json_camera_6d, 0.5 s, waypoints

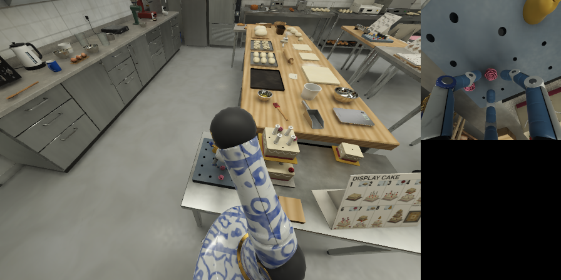R 71 142 823, 0 65 76, 95 -24 21, 41, tips 0 -28 146, 25 14 146, -25 14 146. Base. Camera 800, 0 -65 -76
{"arm": {"position": [0.071, 0.142, 0.823], "rotation": [-0.315, -0.723, 0.616, 0.949, -0.237, 0.207], "gripper": 0.041, "thumb": [0.000, -0.028, 0.146], "index": [0.025, 0.014, 0.146], "middle": [-0.025, 0.014, 0.146]}, "base": [0.000, 0.000, 0.000]}

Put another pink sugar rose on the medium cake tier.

{"arm": {"position": [0.072, 0.158, 0.842], "rotation": [-0.314, -0.723, 0.615, 0.949, -0.236, 0.207], "gripper": 0.041, "thumb": [0.000, -0.028, 0.147], "index": [0.025, 0.014, 0.146], "middle": [-0.025, 0.014, 0.146]}, "base": [0.000, 0.000, 0.000]}
